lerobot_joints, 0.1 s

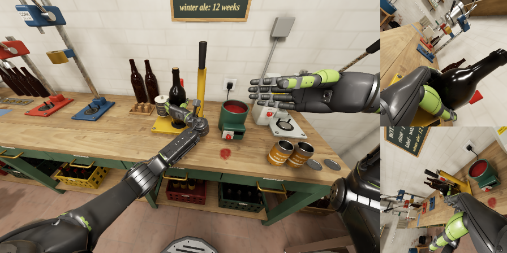R joints 56 33 3 130 -91 91 -60, 372 -110 407, -6 100 -4, 91 4 -41, 96, tips 15 -12 123, 21 106 124, 4 106 125, -13 107 122, -28 104 102. L joints 47 -1 -42 71 -60 -89 162, 679 154 175, 99 17 0, 17 -99 0, 80, tips 14 6 124, 20 -89 125, 3 -89 126, -13 -91 122, -29 -90 109. Torso joints 416. Camera 109 10 513, 74 10 -67, 13 -99 0
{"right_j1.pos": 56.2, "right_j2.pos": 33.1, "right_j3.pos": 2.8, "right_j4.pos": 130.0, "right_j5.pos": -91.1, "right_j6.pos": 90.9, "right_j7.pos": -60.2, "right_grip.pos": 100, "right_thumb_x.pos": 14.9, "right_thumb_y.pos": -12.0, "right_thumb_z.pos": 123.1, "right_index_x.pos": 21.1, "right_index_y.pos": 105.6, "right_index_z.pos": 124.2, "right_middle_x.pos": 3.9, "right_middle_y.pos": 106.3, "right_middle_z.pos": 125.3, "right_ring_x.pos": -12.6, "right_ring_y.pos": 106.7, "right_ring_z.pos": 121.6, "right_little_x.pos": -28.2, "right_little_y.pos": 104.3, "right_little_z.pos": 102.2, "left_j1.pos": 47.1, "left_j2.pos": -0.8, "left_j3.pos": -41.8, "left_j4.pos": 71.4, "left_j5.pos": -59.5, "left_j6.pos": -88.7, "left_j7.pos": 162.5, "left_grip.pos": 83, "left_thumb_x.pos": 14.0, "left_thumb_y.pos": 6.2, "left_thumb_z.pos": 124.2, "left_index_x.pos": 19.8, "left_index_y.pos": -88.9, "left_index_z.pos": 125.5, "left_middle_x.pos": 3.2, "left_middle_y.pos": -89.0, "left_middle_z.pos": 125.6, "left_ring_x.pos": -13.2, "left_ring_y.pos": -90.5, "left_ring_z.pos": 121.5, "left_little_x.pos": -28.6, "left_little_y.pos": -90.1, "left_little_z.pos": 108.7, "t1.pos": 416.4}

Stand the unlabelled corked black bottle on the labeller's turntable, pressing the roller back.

{"right_j1.pos": 56.2, "right_j2.pos": 33.2, "right_j3.pos": 2.9, "right_j4.pos": 130.2, "right_j5.pos": -91.0, "right_j6.pos": 90.9, "right_j7.pos": -60.2, "right_grip.pos": 100, "right_thumb_x.pos": 14.9, "right_thumb_y.pos": -12.0, "right_thumb_z.pos": 123.1, "right_index_x.pos": 21.1, "right_index_y.pos": 105.6, "right_index_z.pos": 124.3, "right_middle_x.pos": 3.9, "right_middle_y.pos": 106.3, "right_middle_z.pos": 125.3, "right_ring_x.pos": -12.6, "right_ring_y.pos": 106.7, "right_ring_z.pos": 121.6, "right_little_x.pos": -28.2, "right_little_y.pos": 104.3, "right_little_z.pos": 102.2, "left_j1.pos": 46.4, "left_j2.pos": -0.6, "left_j3.pos": -41.9, "left_j4.pos": 72.7, "left_j5.pos": -59.8, "left_j6.pos": -89.0, "left_j7.pos": 162.1, "left_grip.pos": 68, "left_thumb_x.pos": 19.1, "left_thumb_y.pos": -37.8, "left_thumb_z.pos": 124.2, "left_index_x.pos": 19.9, "left_index_y.pos": -63.1, "left_index_z.pos": 122.8, "left_middle_x.pos": 4.3, "left_middle_y.pos": -75.1, "left_middle_z.pos": 124.1, "left_ring_x.pos": -12.5, "left_ring_y.pos": -81.6, "left_ring_z.pos": 121.4, "left_little_x.pos": -27.8, "left_little_y.pos": -86.5, "left_little_z.pos": 109.3, "t1.pos": 416.7}
